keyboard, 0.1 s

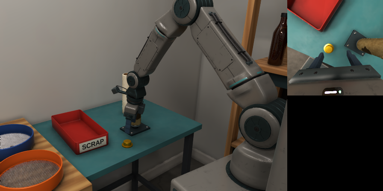R -41 513 1014, -12 98 17, 24 -13 96, 76. Camera 603, 1 35 94, 100 -3 0

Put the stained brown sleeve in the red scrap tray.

> d8 r20 w11 i5 e5 j6 z8
